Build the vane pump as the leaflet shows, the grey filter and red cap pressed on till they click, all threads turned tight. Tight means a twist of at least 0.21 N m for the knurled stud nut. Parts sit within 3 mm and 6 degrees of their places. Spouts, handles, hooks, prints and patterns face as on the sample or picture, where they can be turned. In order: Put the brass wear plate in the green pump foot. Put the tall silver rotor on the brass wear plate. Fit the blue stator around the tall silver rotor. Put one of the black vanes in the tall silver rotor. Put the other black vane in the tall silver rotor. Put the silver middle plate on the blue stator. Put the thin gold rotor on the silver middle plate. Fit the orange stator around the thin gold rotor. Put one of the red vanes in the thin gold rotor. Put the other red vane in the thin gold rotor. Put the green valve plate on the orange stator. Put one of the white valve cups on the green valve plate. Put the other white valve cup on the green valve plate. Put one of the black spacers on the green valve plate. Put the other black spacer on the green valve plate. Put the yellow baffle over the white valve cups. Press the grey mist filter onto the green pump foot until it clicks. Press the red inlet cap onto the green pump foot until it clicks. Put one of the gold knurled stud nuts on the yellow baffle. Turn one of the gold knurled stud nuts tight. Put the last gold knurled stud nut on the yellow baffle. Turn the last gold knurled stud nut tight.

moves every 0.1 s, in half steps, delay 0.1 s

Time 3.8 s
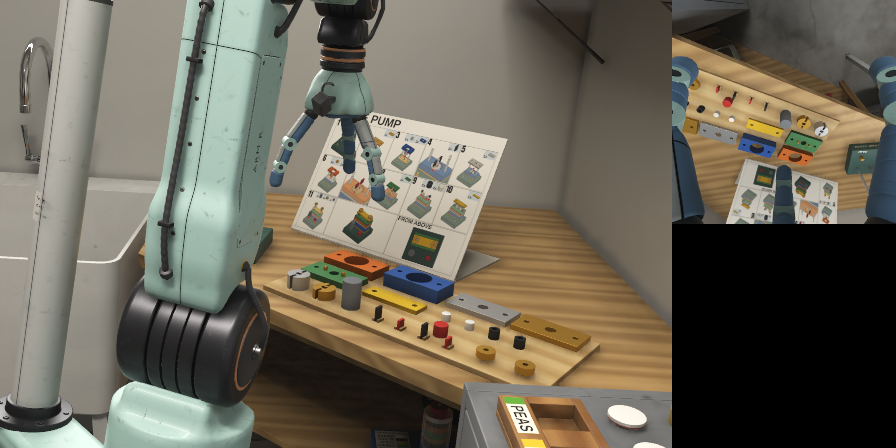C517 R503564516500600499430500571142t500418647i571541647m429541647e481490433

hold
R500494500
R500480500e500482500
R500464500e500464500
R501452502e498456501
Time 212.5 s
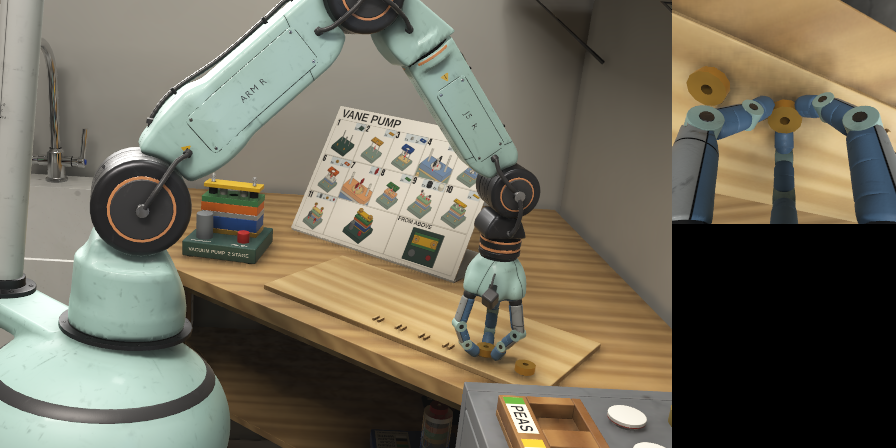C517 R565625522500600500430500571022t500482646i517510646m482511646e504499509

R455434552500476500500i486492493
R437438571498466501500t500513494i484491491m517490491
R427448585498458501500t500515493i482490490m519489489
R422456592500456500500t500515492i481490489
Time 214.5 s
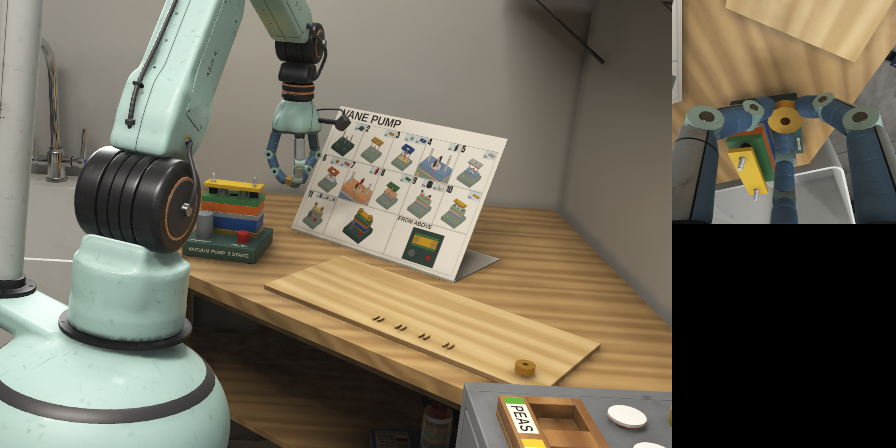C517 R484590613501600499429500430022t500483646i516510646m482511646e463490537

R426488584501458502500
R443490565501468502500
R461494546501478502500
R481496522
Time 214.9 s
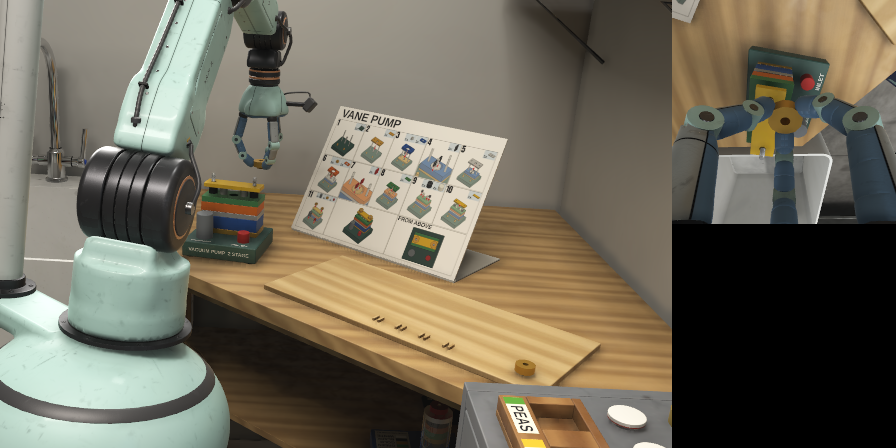C517 R468587630501600499453499412022t500483646i516510646m482511646e458498548

hold
hold
hold
R503520501
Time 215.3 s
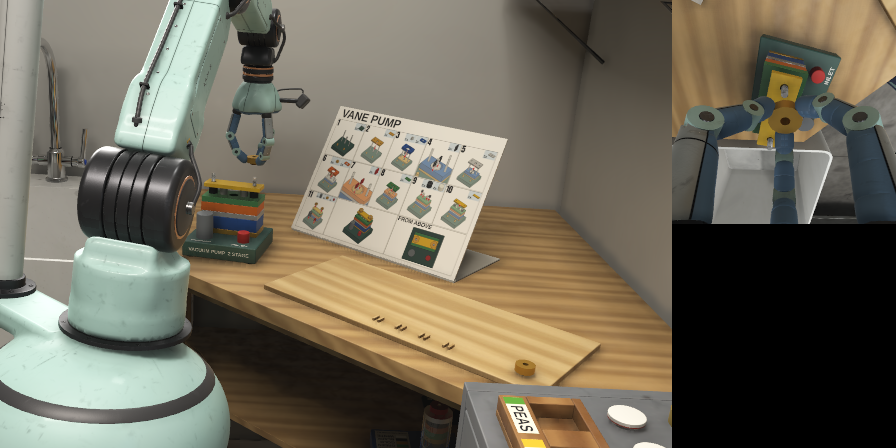C517 R465587633500600499457499410022t500483646i516510646m482511646e457500550

R503538501
R503540501
R501528502
R500514500
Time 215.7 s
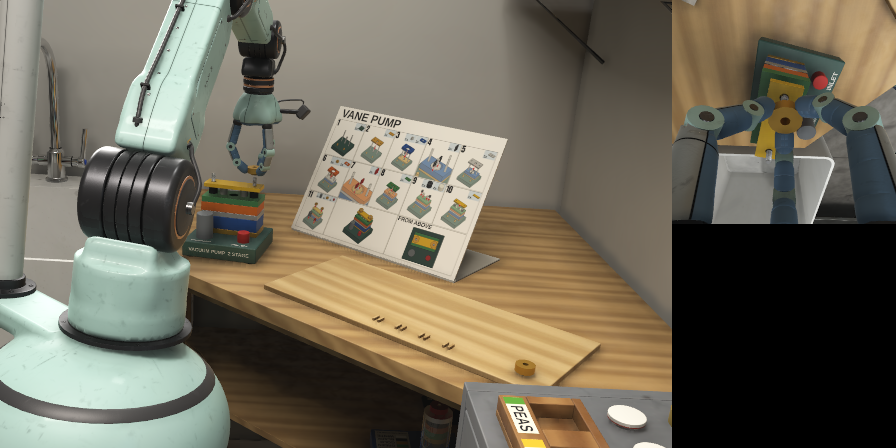C517 R466593633500600499457499410022t500483646i516510646m482511646e457501552

Rt500509496i486494493m514491492
hold
hold
R500508500i487494494m515492492
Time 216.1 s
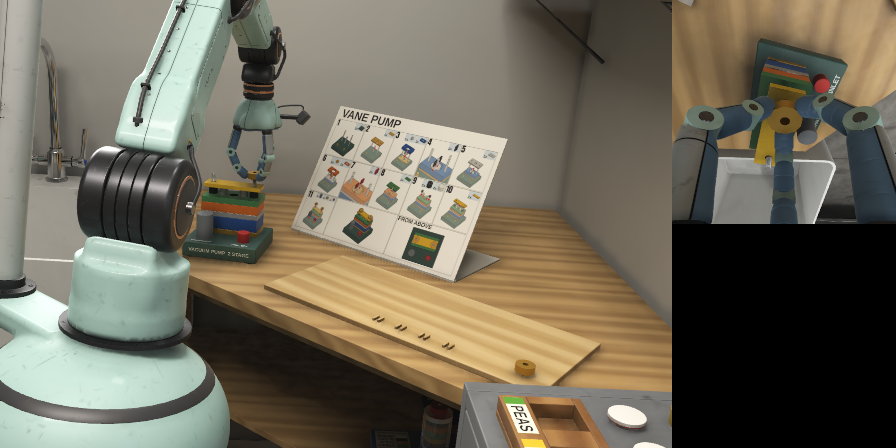C517 R466595633500600499457499410022t500482646i516510646m482510646e457502552

R500518500500504500500
R499514498500532500500
R497504499500564500500
R497502499500586500500t500511495i484493492m516490491
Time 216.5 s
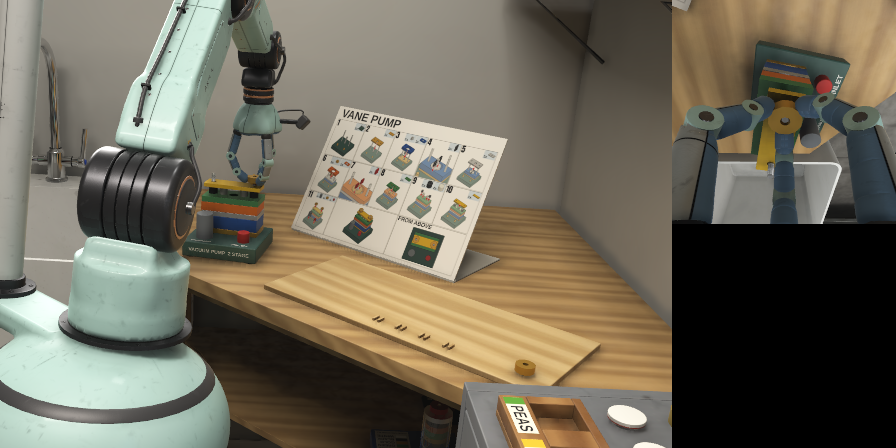C517 R466597633500600499448500415022t500482646i517510646m482511646e457502553

R497502499500596500500t500513494i482492490m517489490
R497502499500602500500t500515493i480491489m519488489
R497502499500604500500
R498502501501604502500
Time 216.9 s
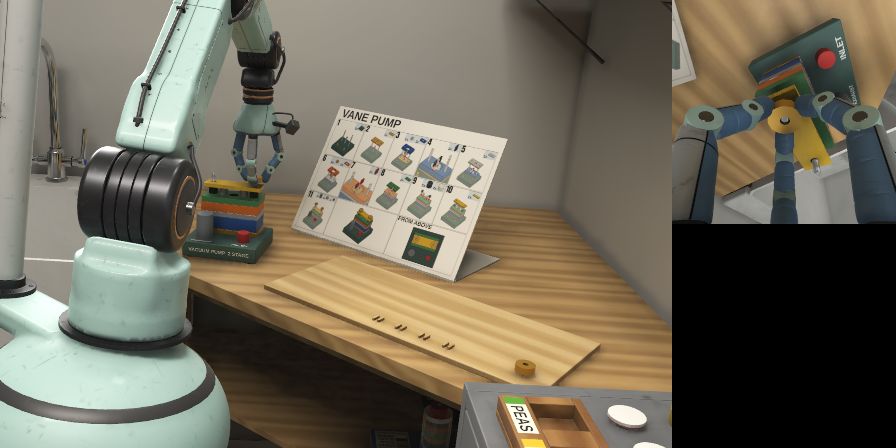C517 R466597633500600499405500468022t500482646i517509646m483511645e457502553

R498502501501604502500
R498502501500602500500
R498502501500604500500
R499502503500604500500
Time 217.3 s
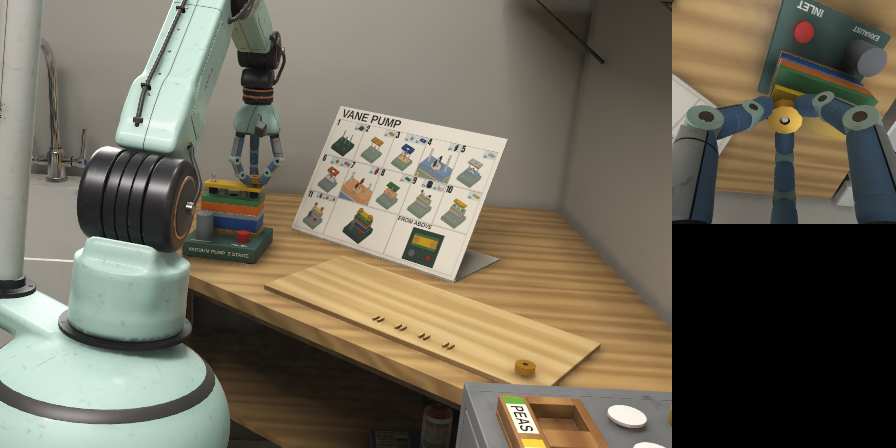C517 R465597633500600499410500543022t500482646i517509646m483511645e457502553

R499502503500600500500i479493489
R499502503501592502500
R499502503501580502500
R501502502500546500500
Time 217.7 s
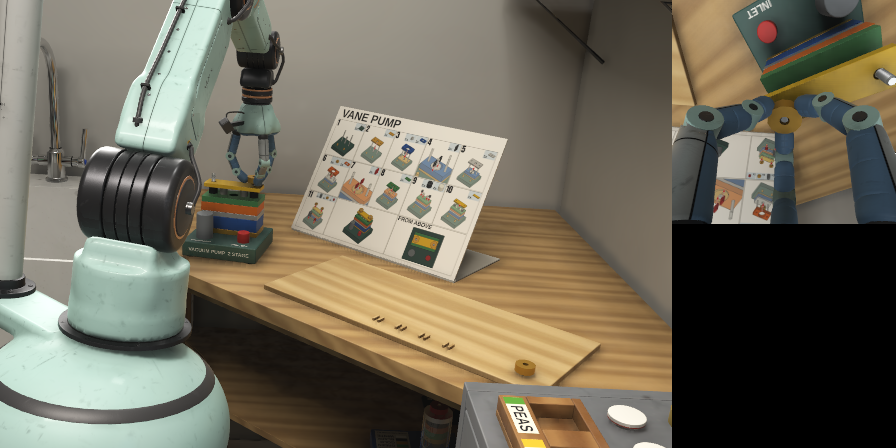C517 R465597633500600499463501593022t500482646i517509646m483510645e457502553

R502502503500516500500
hold
hold
Rt500507497i489496495m510494495
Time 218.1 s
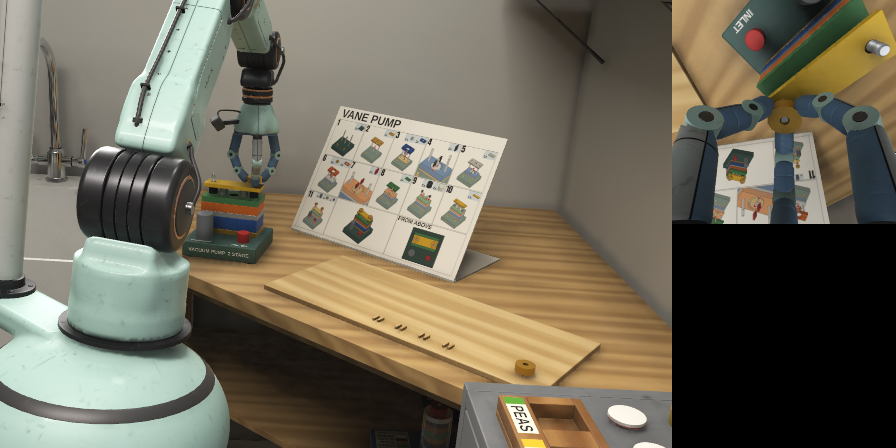C517 R465597633500600499484501599023t500481646i517509646m482510645e457502553

Rt500499500i499500500m501500500
Rt500498500i502501500m498501500
R501502502t500496500i503502500m496502500
Rt500491500i507505500m492505500
Rt500490500i508506500
Rt500493500i506504500m496502501
Rt500498500i502502500
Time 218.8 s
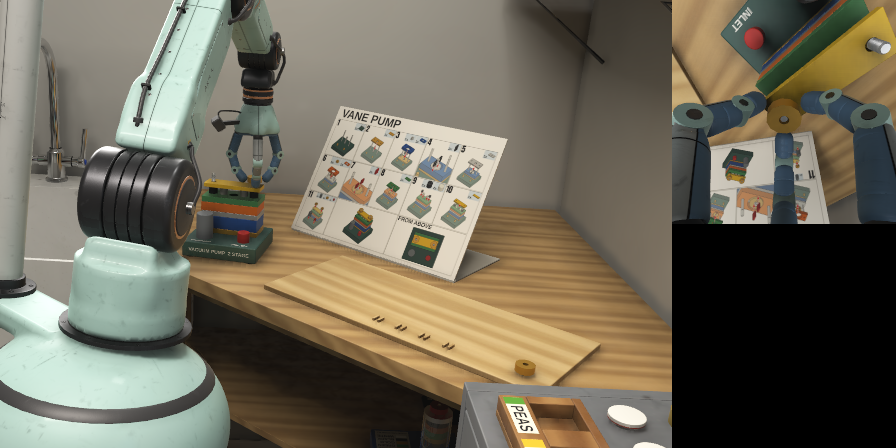C517 R465597633500600499483501599039t500472646i524513646m476514646e457502553

R498498508
R495498525
R481498530
R457500522
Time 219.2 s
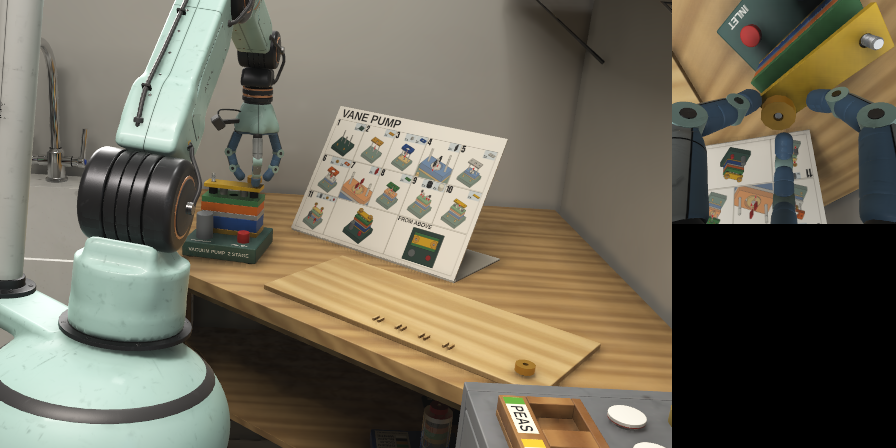C517 R465597635500600499483501599044t500470647i526515646m475515646e457504555

R453500520t500505499
R470500527t500507498
R504500531t500502499
R536500529
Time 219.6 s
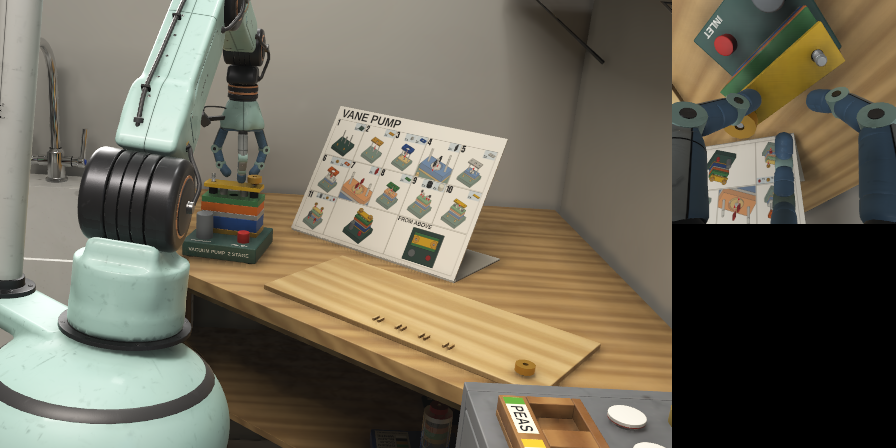C517 R457597640500600499483501599043t500470646i526515646m475515646e454507558

R556500518
R570500503t500497501
R560502486t500493502
R531502471t500493502
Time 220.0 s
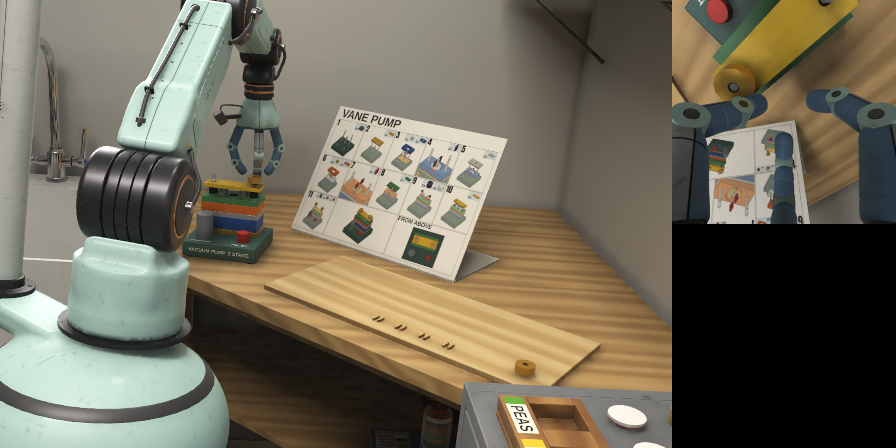C517 R469597644500600499484501599042t500472646i526515646m475515646e459512561

R493498468t500499501
R461500471
R444500482
R432500496
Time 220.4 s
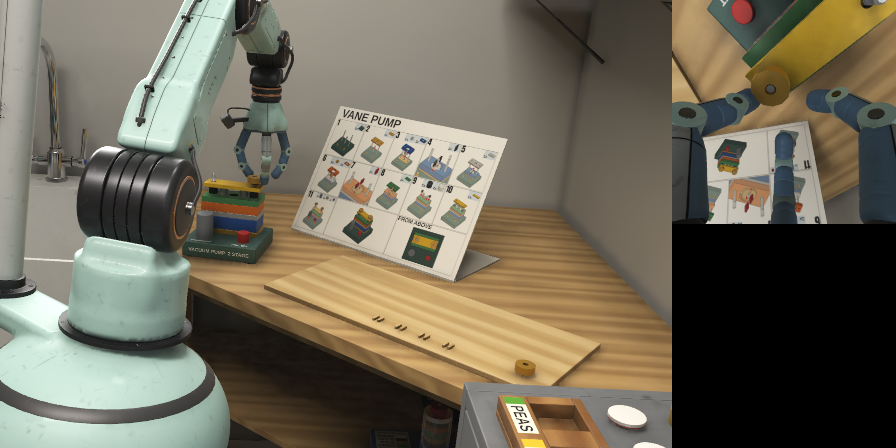C517 R468597639500600499483501599045t500468647i526515646m475515646e458507557

R440502514t500507498
R469502529t500508498
R505502533t500502499
R537500530
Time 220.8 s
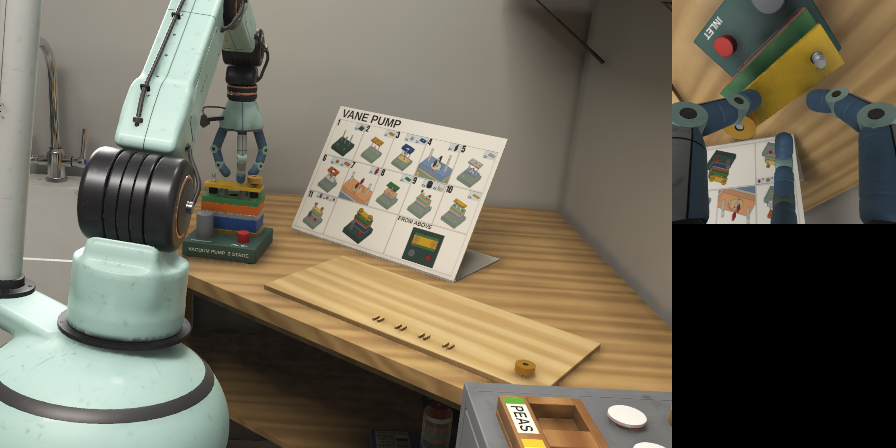C517 R457597641500600499483501599042t500471646i526515646m475515646e454509559

R557500520t500499500
R567500503t500497501
R559502484t500494502
R531502471t500493502
